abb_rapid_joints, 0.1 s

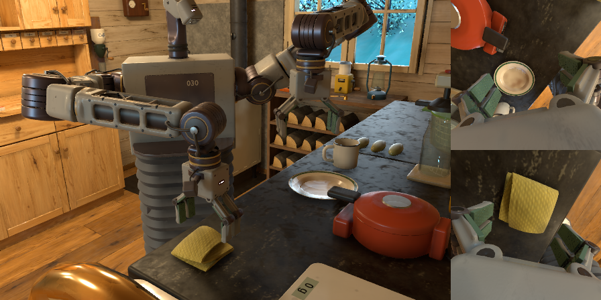R joints 100 13 -99 79 102 -86 109, 587 42 950, -1 -1 -100, -70 -72 2, 112. L joints -17 126 33 116 126 -85 40, 457 295 1106, 0 0 -100, 0 -100 0, 112. Torso joints 277. Camera 1309 7 1383, -94 10 -34, 12 99 -3
T_ROB_R: MoveAbsJ [100.4,12.9,-99.3,78.6,101.6,-85.9,108.8], vmax, fine, tool0;
T_ROB_R: g_MoveTo 111.9;
T_ROB_L: MoveAbsJ [-16.5,126.0,32.6,116.1,125.9,-84.8,40.0], vmax, fine, tool0;
T_ROB_L: g_MoveTo 112.0;
Set_torso [277.5];

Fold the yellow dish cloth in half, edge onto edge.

T_ROB_R: MoveAbsJ [100.3,12.8,-99.3,78.5,101.6,-86.0,108.7], vmax, fine, tool0;
